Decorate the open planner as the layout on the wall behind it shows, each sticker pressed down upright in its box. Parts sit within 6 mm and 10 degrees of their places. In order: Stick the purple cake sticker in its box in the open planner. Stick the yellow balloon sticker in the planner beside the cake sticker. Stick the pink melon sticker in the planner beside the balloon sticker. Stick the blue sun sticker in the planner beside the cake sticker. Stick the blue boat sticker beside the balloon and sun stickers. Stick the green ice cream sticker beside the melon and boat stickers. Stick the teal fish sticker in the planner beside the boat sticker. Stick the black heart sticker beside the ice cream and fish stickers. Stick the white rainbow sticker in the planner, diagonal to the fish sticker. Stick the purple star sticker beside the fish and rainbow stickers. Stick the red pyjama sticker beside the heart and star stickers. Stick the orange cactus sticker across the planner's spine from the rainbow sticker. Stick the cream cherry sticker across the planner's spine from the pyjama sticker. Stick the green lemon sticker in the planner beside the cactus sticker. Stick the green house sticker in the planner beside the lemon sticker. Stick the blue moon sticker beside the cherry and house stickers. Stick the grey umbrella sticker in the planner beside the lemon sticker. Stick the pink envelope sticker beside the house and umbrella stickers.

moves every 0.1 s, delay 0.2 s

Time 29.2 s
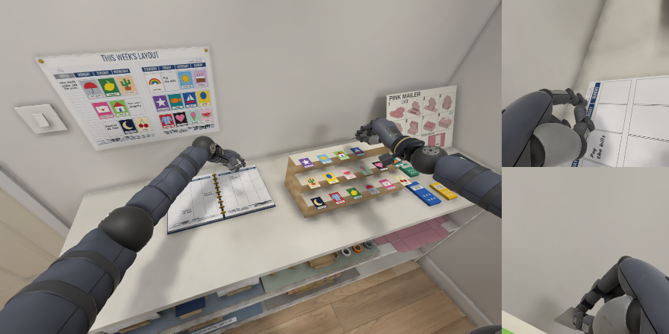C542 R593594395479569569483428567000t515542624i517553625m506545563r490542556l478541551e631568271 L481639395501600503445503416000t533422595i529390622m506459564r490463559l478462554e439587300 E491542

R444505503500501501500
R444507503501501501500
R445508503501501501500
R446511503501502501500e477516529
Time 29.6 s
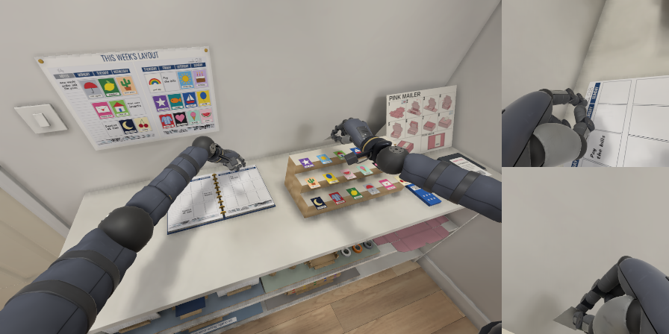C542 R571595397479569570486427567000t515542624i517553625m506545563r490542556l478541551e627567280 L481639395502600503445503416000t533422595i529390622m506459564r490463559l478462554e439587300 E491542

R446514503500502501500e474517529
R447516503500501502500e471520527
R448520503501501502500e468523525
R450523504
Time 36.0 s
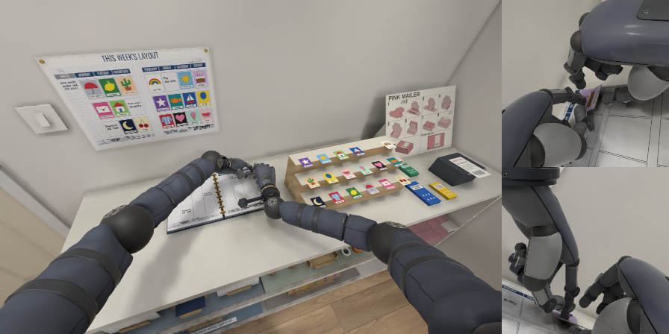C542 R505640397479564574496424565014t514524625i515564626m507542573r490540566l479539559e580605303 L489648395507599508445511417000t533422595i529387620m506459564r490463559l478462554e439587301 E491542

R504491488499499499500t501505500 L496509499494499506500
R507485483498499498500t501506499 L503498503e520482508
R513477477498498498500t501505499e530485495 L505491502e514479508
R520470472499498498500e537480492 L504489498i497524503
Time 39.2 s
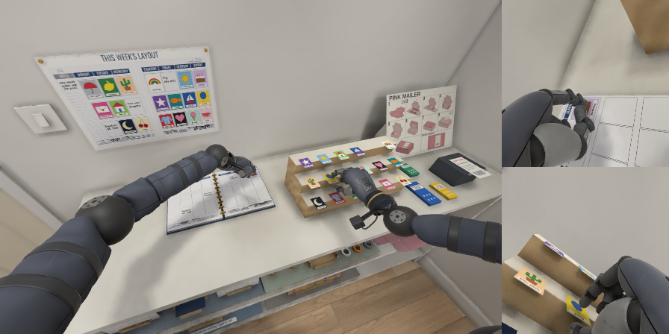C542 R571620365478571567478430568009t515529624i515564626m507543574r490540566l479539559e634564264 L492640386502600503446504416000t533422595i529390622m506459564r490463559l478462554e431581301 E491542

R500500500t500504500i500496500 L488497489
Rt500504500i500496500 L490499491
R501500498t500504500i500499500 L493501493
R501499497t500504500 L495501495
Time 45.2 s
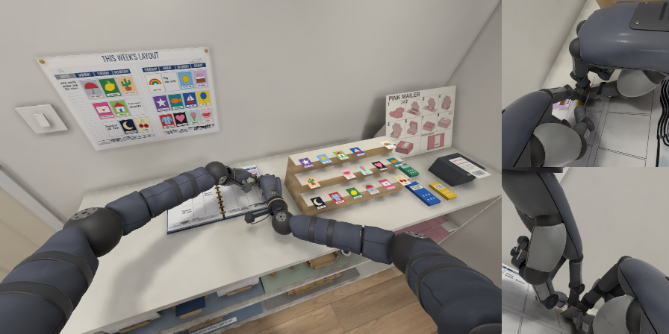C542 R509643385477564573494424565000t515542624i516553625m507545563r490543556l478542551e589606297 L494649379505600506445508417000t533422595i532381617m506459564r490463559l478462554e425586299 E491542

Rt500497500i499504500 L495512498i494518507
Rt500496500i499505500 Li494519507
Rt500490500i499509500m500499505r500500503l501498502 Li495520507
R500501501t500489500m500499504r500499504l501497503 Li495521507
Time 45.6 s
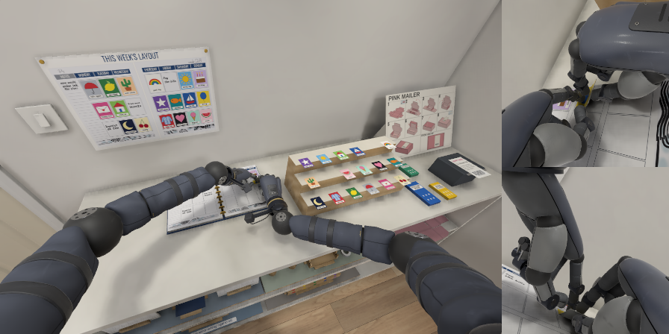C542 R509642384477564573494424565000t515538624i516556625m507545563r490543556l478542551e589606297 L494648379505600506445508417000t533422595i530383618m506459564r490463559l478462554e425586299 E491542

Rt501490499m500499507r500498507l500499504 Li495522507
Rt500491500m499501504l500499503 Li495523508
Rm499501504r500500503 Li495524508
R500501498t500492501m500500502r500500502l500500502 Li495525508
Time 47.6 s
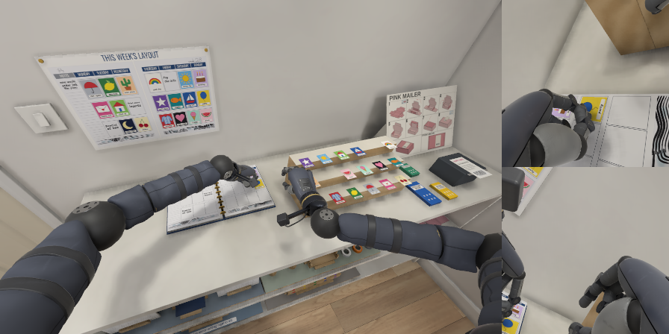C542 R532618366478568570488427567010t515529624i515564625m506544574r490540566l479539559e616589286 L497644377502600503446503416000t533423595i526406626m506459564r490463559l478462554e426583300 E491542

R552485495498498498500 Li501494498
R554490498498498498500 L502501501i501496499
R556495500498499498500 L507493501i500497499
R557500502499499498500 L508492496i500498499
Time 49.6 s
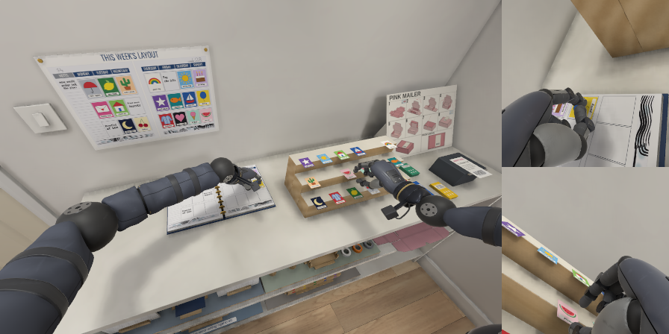C542 R590615367480574564477433571010t515529624i515564625m506544574r490540566l479539559e636555258 L498642373502600503446503416000t533422595i529390621m506459564r490463559l478462554e423583299 E491542

R496510513503500501500t500503500i500497500 L494492496
R497504508502500500500t500504500i500496500 L491492493
R499501503t500504500i500496500 L489494490
Rt500504500i500496500 L489497489
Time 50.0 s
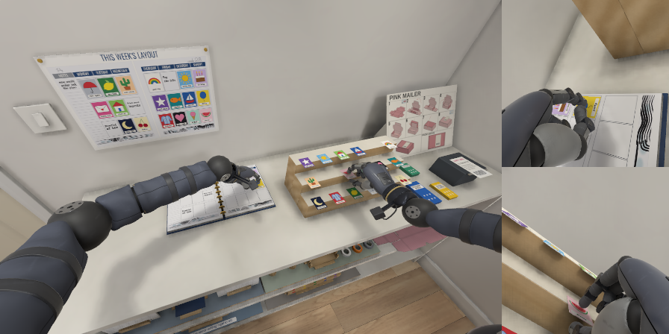C542 R588621372479571567479429568007t515531624i515563625m506544574r490540566l479539559e635562263 L496639371502600503446503416000t533422595i529390621m506459564r490463559l478462554e421582299 E491542

R500500499t500504500i501496500 L490499490
R500500498t500504500i501496500 L492501493
R501499497t500504500i501495500 L495501496
Rt500504500i499500500 L498500498
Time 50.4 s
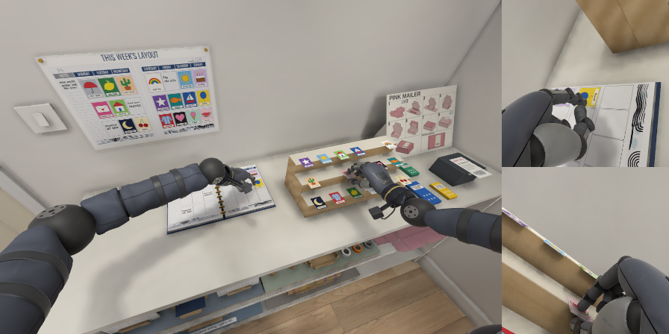C542 R588621373479571568479429568000t515536624i516558626m506544574r490540566l479539559e634563264 L491638367502600503446503416000t533422595i529390621m506459564r490463559l478462554e414582297 E491542

R501498498t500504500 L499500499
Rt500504500
R500497499t500501499i501496499
Rt500505498i501491498m500500498r500500498l500500499
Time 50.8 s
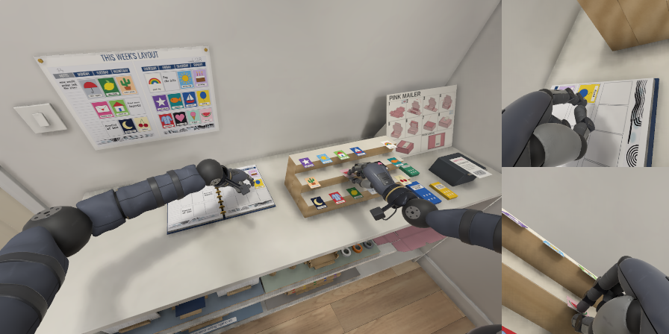C542 R589620372479571568480429568000t515540624i516557626m506544574r490540566l479539559e635562263 L491638366502600503446503416000t533422595i529390621m506459564r490463559l478462554e413582296 E491542

Rt501509496i502487496m500500497r500500497l501500497
Rt501510496m500500497r500500497
Rm500500497r500500497l501501497
R500499500m500500497r500500497
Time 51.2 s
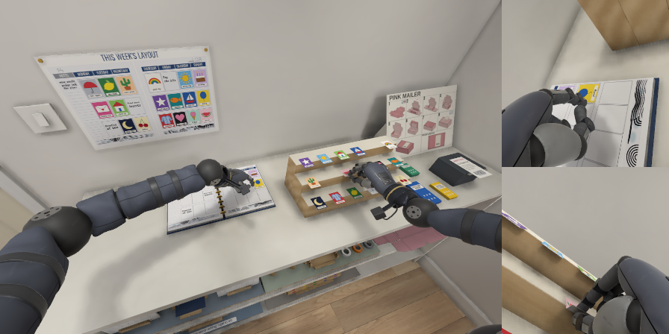C542 R588620372479571568480429568000t515541624i516553625m506544572r490540564l479539558e635561263 L490638366502600503446503416000t533422595i529390621m506459564r490463559l478462554e413582296 E491542

R500495500m500500497r500500497l500500498
R500490499m500500497r500500497l500500498
R500482497m500500497l500500498
R500477496m500500497r500501497l500501498
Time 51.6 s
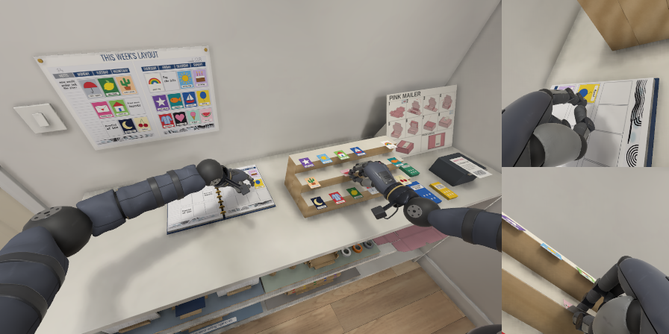C542 R588618372479571568479429568000t515542623i516553625m506544568r490540560l479540555e635561263 L490638366502600503446503416000t533422595i529390621m506459564r490463559l478462554e413582296 E491542

R493478494500500501500m500500497l500501498
R484482492501501501500
R470486489501502502500m500501498r499501499l500501499
R457488488501502502500
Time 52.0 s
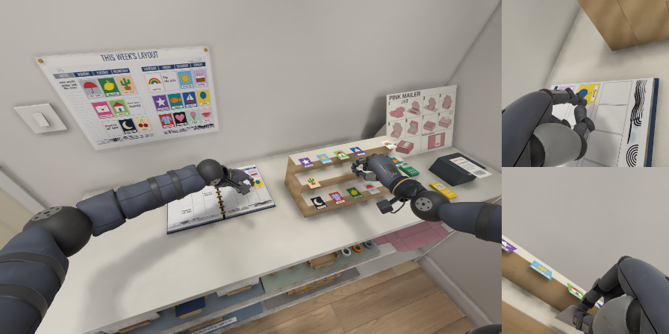C542 R587609370479570568480429568000t515542623i516553625m506544565r491541557l479541552e636556260 L490638366502600503446503416000t533422595i529390621m506459564r490463559l478462554e413582296 E491542

R450492488501501502500
R448496490501501502500m500500499r500502499
R447500493e491524525
R447503495501501502500
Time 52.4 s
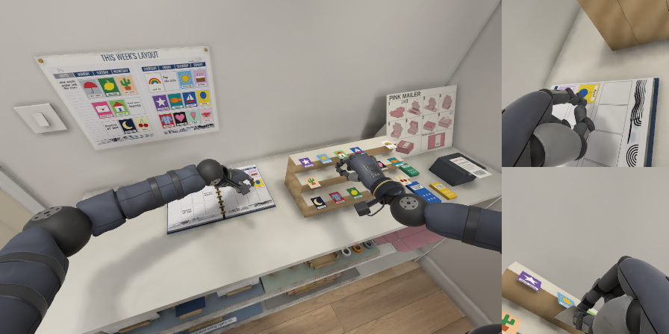C542 R568605365478569569484427567000t515542623i516553625m506545563r490541557l478542551e636558261 L491638366502600503446503416000t533422595i529390621m506459564r490463559l478462554e413582296 E491542

R447506498501502502500
R448512500500502502500
R450516503
R452521506501501502500e467537532
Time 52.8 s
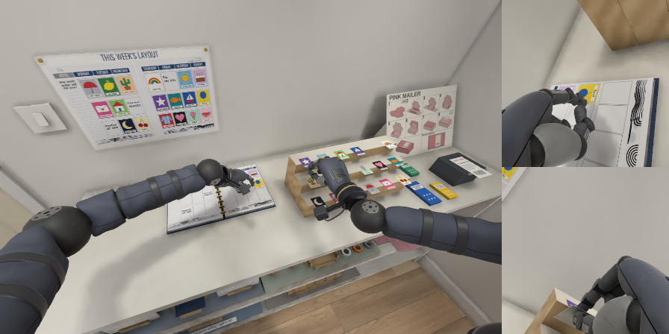C542 R545607363478567571488426567000t515542623i516553625m506545563r490543556l478542551e630571274 L491638366502600503446503416000t533422595i529390621m506459564r490463559l478462554e413582296 E491542

R455526509501502502500e463536529
R458530511501502502500e462535524
R464535512501502502500
R469538513501502502500
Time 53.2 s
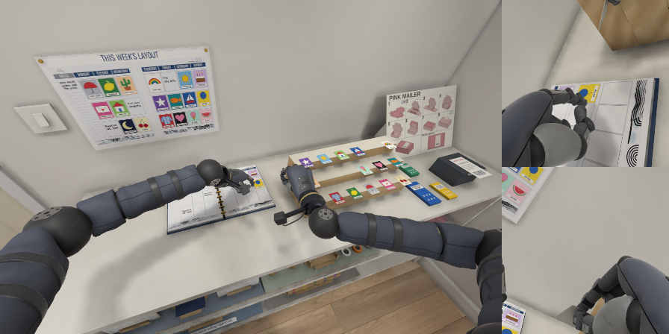C542 R525617366478566571491426566000t515542623i516553625m506545563r490543556l478542551e616588288 L490638366502600503446503416000t533422595i529390621m506459564r490463559l478462554e413582296 E491542

R479536511501501502500
R487532507501501502500
R495524503e488510500
R499516500
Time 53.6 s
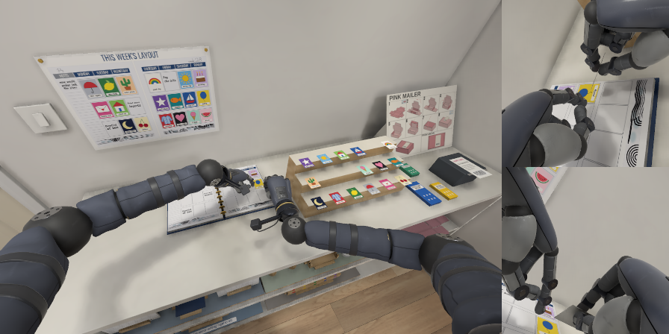C542 R514632371478565573495424565000t515542623i516553625m506545563r490543556l478542551e601601293 L491638366502600503446503416000t533422595i529390621m506459564r490463559l478462554e413582296 E491542

R501512498
R501512496
R501509497
R501506497
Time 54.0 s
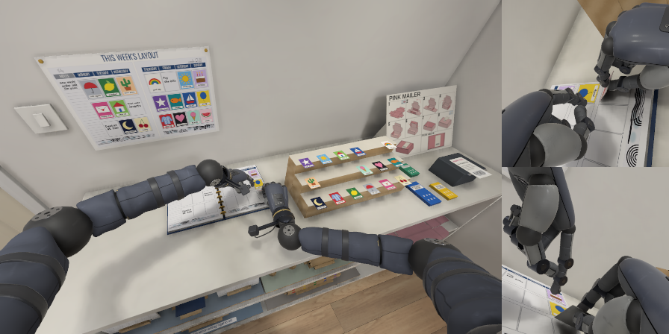C542 R513640371478564573496424565000t515542623i516553625m506545563r490543556l478542551e597605292 L490639366502600503446503416000t533422595i529390621m506459564r490463559l478462554e413582296 E491542

R500503498
hold
R500500500
hold
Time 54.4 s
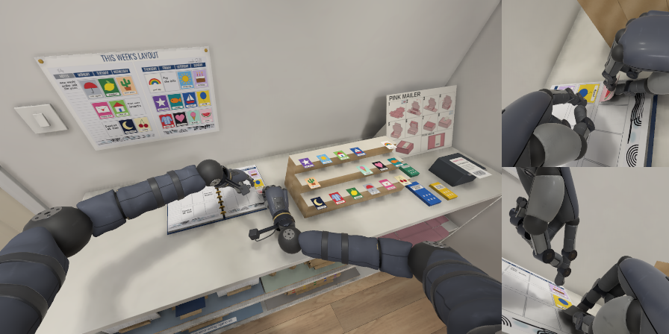C542 R513642370478564573496424565000t515542623i516553625m506545563r490543556l478542551e597606291 L491639366502600503446503416000t533422595i529390621m506459564r490463559l478462554e413582296 E491542

L501500500
L506501500
L512504500
L518507499
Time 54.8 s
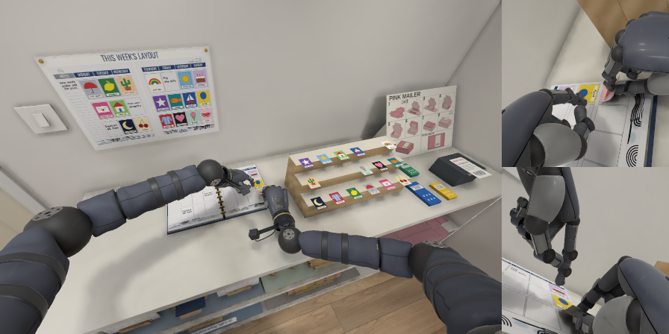C542 R513642370478564573496424565000t515542623i516553625m506545563r490543556l478542551e597606291 L491639366502600503446503416000t533422595i529390621m506459564r490463559l478462554e413582296 E491542

L520510499e516503505
L516512500
L510512501
L504513498500501499500
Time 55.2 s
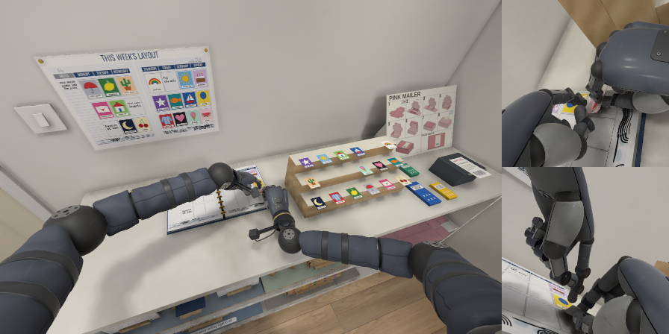C542 R513642370478564573496424565000t515542623i516553625m506545563r490543556l478542551e597606291 L498642366501600503446503416000t533422595i529390621m506459564r490463559l478462554e418583298 E491542

L497514496
L492516495
L490518494i500502501
L491516495i499504502
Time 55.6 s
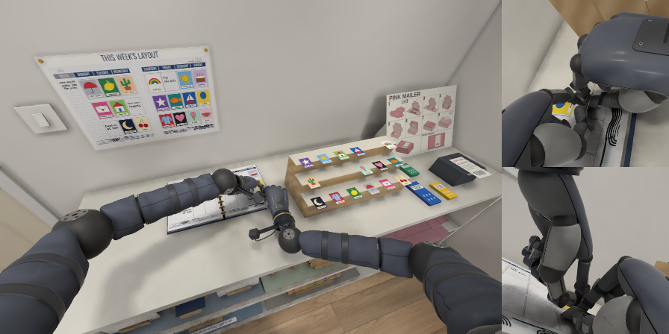C542 R513642370478564573496424565000t515542623i517553625m506545563r490543556l478542551e597606291 L500647365503600503445505417000t533422595i529387620m506459564r490463559l478462554e421586297 E491542

Li498506503
Li497508504
Li496511505
R500501501 Li496513506
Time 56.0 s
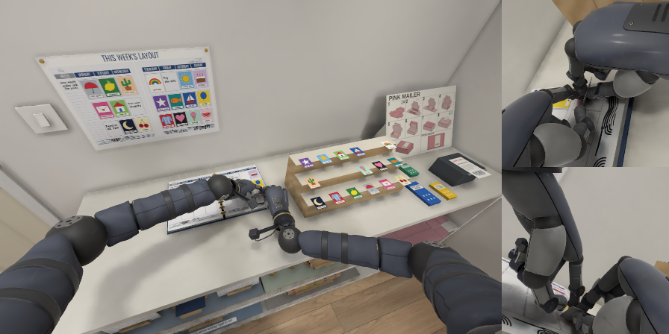C542 R513642371478564573496424565000t515542623i517553625m506545563r490543556l478542551e597606292 L498649365505600506445508417000t533422595i532379616m506459564r490463559l478462554e418588295 E491542

Li496514506
Li496515507
Li495517507
Rt501507498i501492497 Li495518507
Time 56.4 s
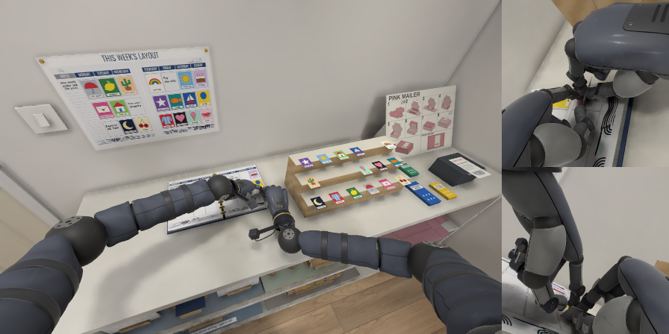C542 R513642371478564573496424565000t515542623i517553625m506545563r490543556l478542551e597606292 L498649365506600506445508417000t533422595i531380616m506459564r490463559l478462554e417588295 E491542

Rt501503499i501497499 Li495519508
Rt500499500i500501500 Li495520508
Rt500498500i500502500 Li496521508
Rt500497500i499503500 Li496521508
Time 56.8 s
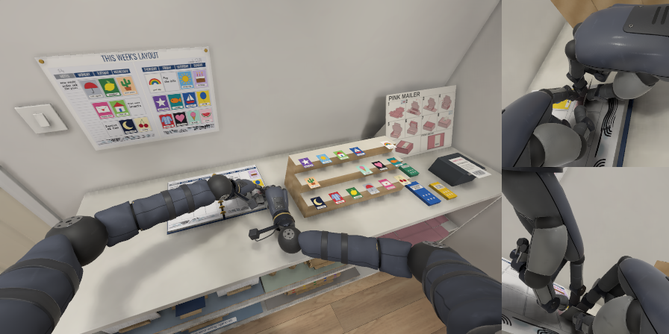C542 R513642371478564573496424565000t515541624i517553625m506545563r490543556l478542551e597606292 L498648365506600506445508417000t533422595i530382617m506459564r490463559l478462554e418588296 E491542

Rt500496500i499504500 Li496523508
Rt500491500i499509500m500499504r500498503l500499501 Li496524508
Rt500489500r500497504l501497503 Li496525508
Rt500490501i499508501m500499508r500500505l501498505 Li495526508
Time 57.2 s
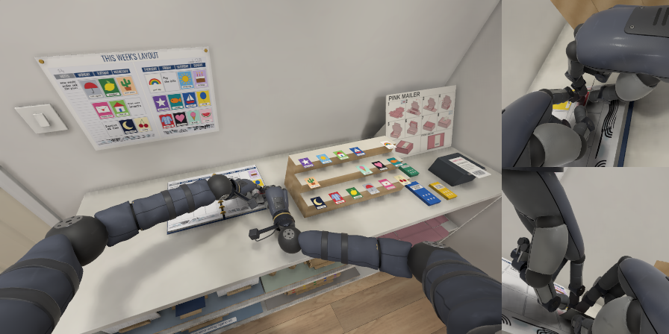C542 R513642371478564573496424565000t515537624i516556625m506545563r490543556l478542551e597606292 L498648365506600506445509417000t533422595i529383619m506459564r490463559l478462554e417588296 E491542

Rt499491501i499507501m500500505r500499503l500499503 Li495527508
Rt499491501i499505501m500501504r500500502l500500502 Li495528507
R499500499t499491501m500500502r500500502l500500502
R499499498t499491502m500500502r500500502 Li495529507
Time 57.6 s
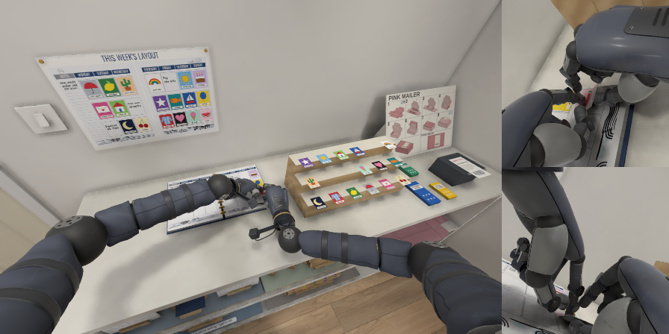C542 R513642371478564574496424565008t516532623i515565625m507544570r490541561l478539556e597606292 L498648365506600507445509417000t533422595i529385620m506459564r490463559l478462554e417588296 E491542

R500498497t499491502r500500502 Li495530507
R501497495m500500502r500500502l501500502 Li495530506
R502498492i500498500r500500502 Li495531506
R502498488 Li495531506
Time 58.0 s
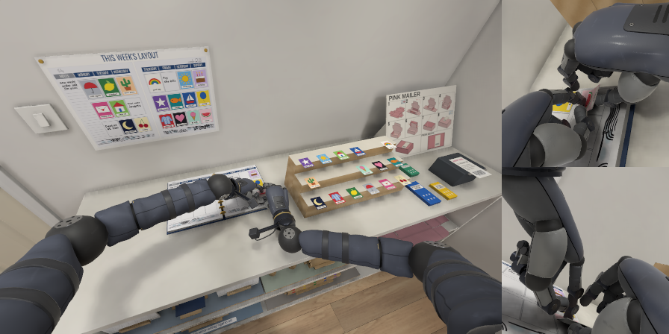C542 R513641370478564574496424565013t515527624i515567626m507544573r490541564l478539558e597606291 L499648365507600507445509417000t533422595i529387620m506459564r490463559l478462554e418588295 E491542

R504496487t499497501r500499501l500500501 Li496529505
R504494491t499500500 L495516498
R507490492499499500500t500506500 L500509501
R511483490498498499500t501506499 L505501503i498525504
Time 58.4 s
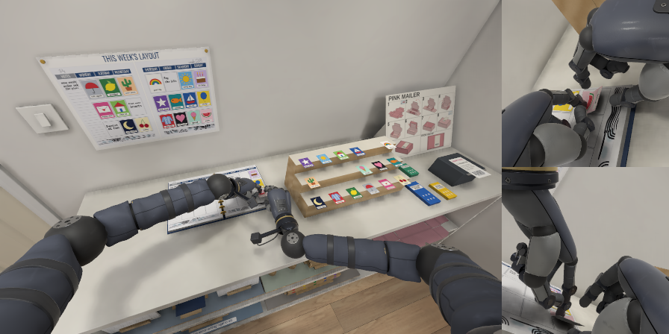C542 R515639366478564573496424565017t514522625i515565626m507544574r490540566l479539559e600605290 L498647366507599507445510417000t533422595i527393622m506459564r490463559l478462554e417588296 E491542

R519474492498496499500t501505499e527475495 L506494502
R527467495498495500500e534466493 L505490497i499520502
R533465499498495500500e536461489 L504493493i499511501
R536465502498496499500e535459485 L504499490i501494500
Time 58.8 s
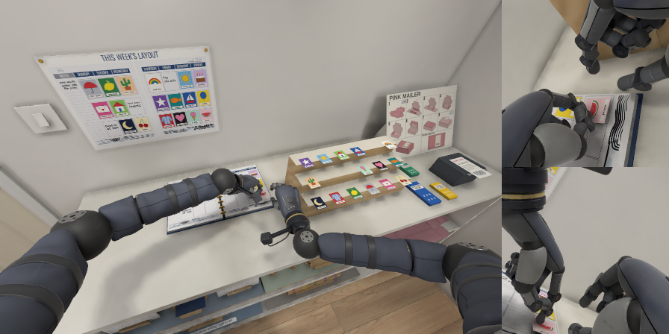C542 R521630361475566571492426567010t515529624i515565626m507544574r490540566l479539560e608599287 L500644366504600504445506416000t533422595i526412626m506459564r490463559l478462554e420586297 E491542

R538467505498496499500e532458482 L499509490i503482498
R539470507498496499500 L495517493i503481497
R541473510498496500500 L494515496
R543476513498496500500 L496513498i501491498
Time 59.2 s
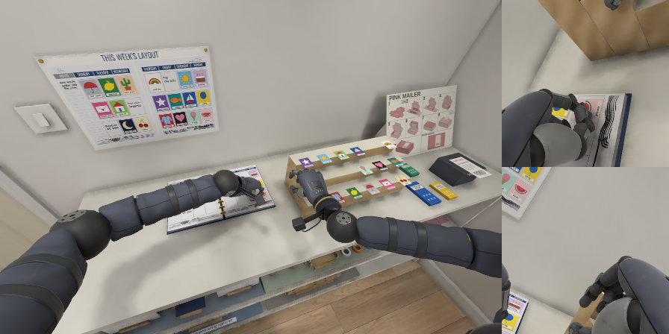C542 R537616362472568567487428568010t515529624i515565626m507544574r490540566l479539560e623582281 L501645362503600504445505417000t533423595i527406626m506459564r490463559l478462554e420586297 E491542

R545480516497496499500 L502504501i500492498
R545484518497496499500 L506495502i500491497
R542488519498495500500 L508492498i501492497
R536493518498495500500 L506495491i501497498
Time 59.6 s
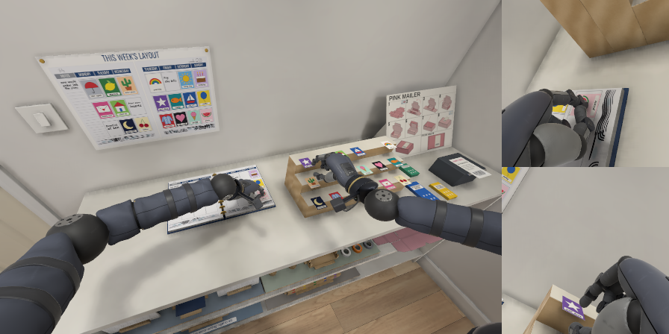C542 R555606367469571563482431570010t515529624i515565626m507544574r490540566l479539560e632567271 L501646361504600504445505417000t533423595i528392622m506459564r490463559l478462554e418588296 E491542

R524499514498497499500 L501504489i500502500
R512504510499498499500 L495514492i500503501
R504505506 L494513496
hold
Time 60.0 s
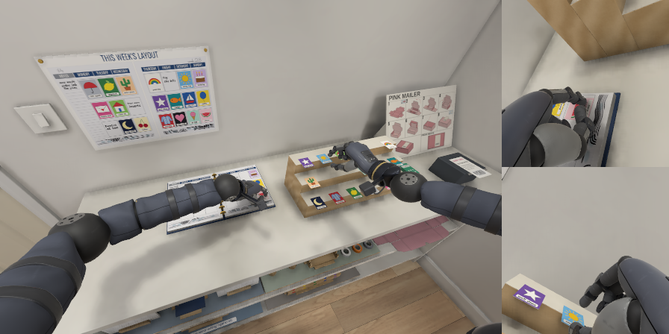C542 R568603374465573559478433570010t515529624i515565626m507544574r490540566l479539560e634562266 L502646358502600503445504416000t533422595i529389620m506459564r490463559l478462554e419587296 E491542

L501500501
R500501501 L505492503e506492506
L505488503i499505502e504489506
L501488501
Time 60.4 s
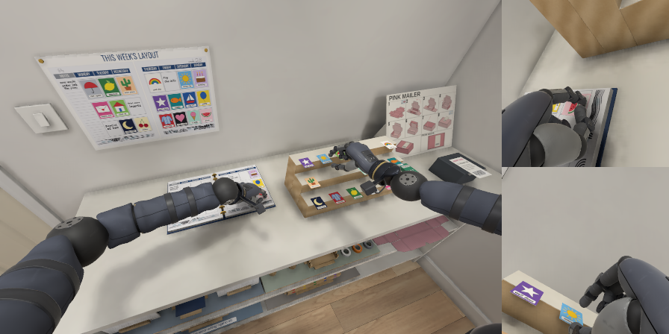C542 R569604375465573559477433570010t515529624i515565626m507544574r490540566l479539560e634563267 L502646358503600504445505417000t533422595i529388620m506459564r490463559l478462554e418589295 E491542

L499492499i500501500
hold
Li500499500
hold
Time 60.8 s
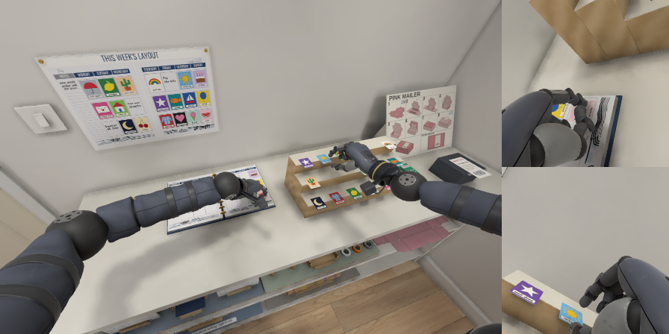C542 R569605375465573559477433570010t515529624i515565626m507544574r490540566l479539560e634563267 L503642358502600503445504416000t533422595i529391621m506459564r490463559l478462554e418586297 E491542

hold
R498507504 L497496503
R496515509502500501500 L492491508
R496516512503500502500 L484489517
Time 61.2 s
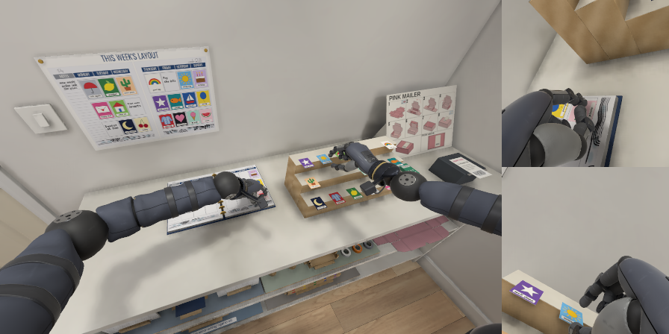C542 R569605375465573559477433570010t515529624i515565626m507544574r490540566l479539560e634563267 L502642358502600503445503416000t533422595i529390621m506459564r490463559l478462554e418586296 E491542

R496511513503500501500t500501500i501497500e494514510 L476489525
R497505510t500504500i501494500 L471491531
R498501505501500500500 L468494534
Rt500504500i500494500 L467498535501499500500
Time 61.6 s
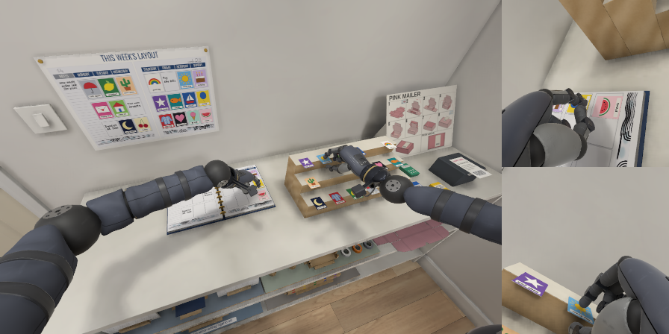C542 R567610380464570561478430568009t515530624i515563626m507544574r490540566l479539560e631570270 L495638367502600503445503416000t533422595i529390621m506459564r490463559l478462554e416582297 E491542

R501500499t500504500i501494500 L467501535
R501500498t500504500i501494500 L469502533
R501500497t500504500i500499499 L470503531
R501499497t500504500 L477503524
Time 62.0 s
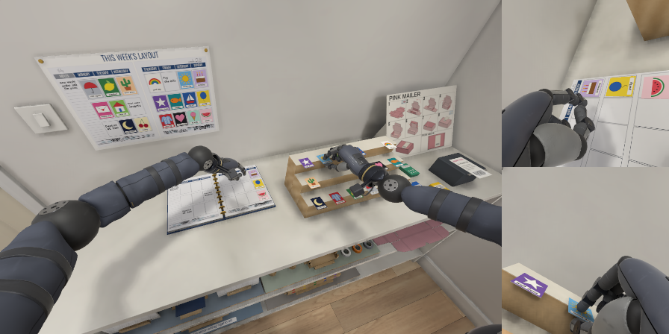C542 R567610381464570562478429567001t515535624i516557626m507544574r490540566l479539560e631570271 L480637382502600503446504416000t533422595i529390621m506459564r490463559l478462554e416580298 E491542

R501498498t500504500 L484503517500500501500
R500497498t500504500 L492501509
R500497499 L497500503
Rt500504499i501496499l500500499
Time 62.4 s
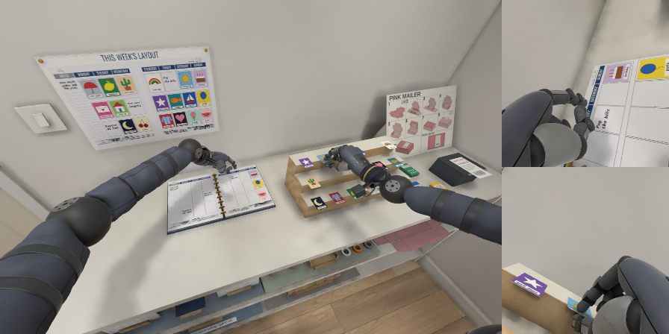C542 R567610380464570561478430568000t515539624i516557625m507544574r490540566l479539560e631570270 L472638391502600503446503416000t533422595i529390621m506459564r490463559l478462554e421580300 E491542

Rt500508497i501491497m500500497r500500498l500500498
Rt501510496i502489496r500500497l501500497
Rm500500497r500500497
R500499500m500500497r500500497l501501497
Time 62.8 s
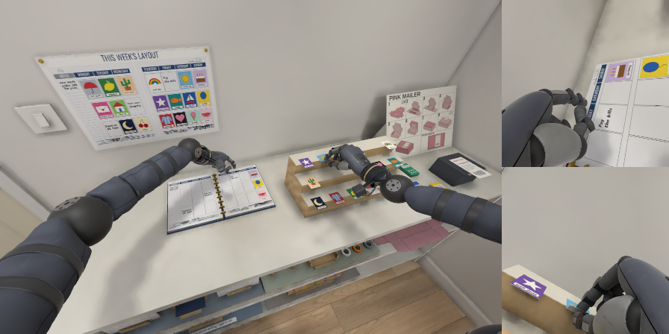C542 R567609380464570561478430568000t515542624i516555625m507544572r490540565l478539558e631569270 L471638392502600503446503416000t533422595i529390621m506459564r490463559l478462554e422580300 E491542

R500496499m500500497r500500497
R500491499m500500497r500500497l500500498
R500484498m500500497r500500497l500500498
R500478497m500500497l500500498
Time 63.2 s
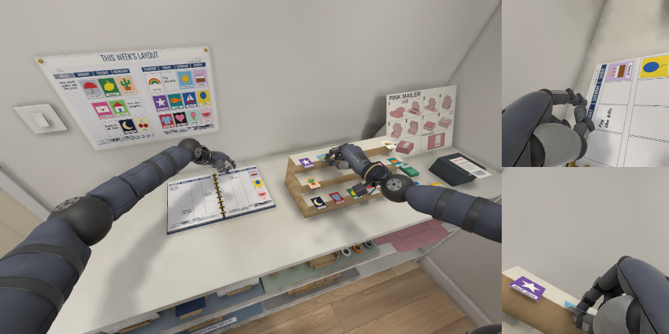C542 R567608380464570561478430568000t516543624i517554625m507544569r490540561l479540555e632569270 L471638391502600503446503416000t533422595i529390621m506459564r490463559l478462554e422580300 E491542

R495478499500501501500m500500497r500501498l500501498
R489481503m500500497l500501498
R475488509500501502500
R462495514501502502500m500501498r499501499l500501499
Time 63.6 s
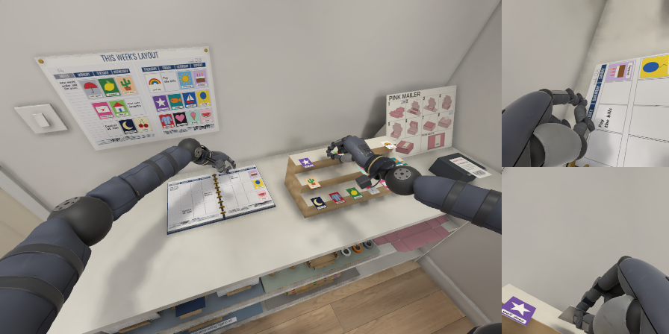C542 R566600379464570562480429568000t516543623i517554624m507544565r491540558l479540553e632565269 L471638392502600503446503416000t533422595i529390621m506459564r490463559l478462554e422580300 E491542

R454502516501502502500
R451507517500502502500e477514538
R451513515500502502500r500501499
R452516514501502502500
